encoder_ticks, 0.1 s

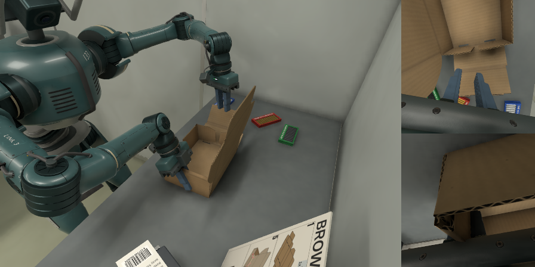R joints 86 17 -101 104 -127 83 -82, 481 -19 23, 49 -6 -87, 10 100 -1, 9. L joints 106 50 -97 100 -85 86 -71, 500 235 162, 17 -2 -99, -85 50 -15, 23. Torso joints 332. Base. Camera 682 -477 596, -28 75 -60, 93 37 3
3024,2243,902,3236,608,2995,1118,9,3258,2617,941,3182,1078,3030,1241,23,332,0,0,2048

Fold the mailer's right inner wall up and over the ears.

3026,2238,890,3236,585,3003,1126,0,3255,2695,954,3226,1018,2989,986,1,332,0,0,2048
